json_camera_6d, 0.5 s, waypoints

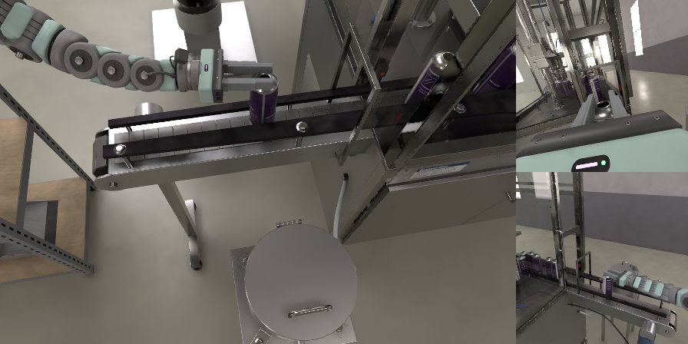R 20 -208 784, 100 0 2, 1 90 -43, 30. Camera 820, 1 -44 -90
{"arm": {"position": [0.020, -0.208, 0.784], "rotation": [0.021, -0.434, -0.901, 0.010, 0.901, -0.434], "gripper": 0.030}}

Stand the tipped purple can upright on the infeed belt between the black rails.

{"arm": {"position": [0.020, -0.204, 0.785], "rotation": [0.010, -0.437, -0.899, 0.011, 0.899, -0.437], "gripper": 0.000}}
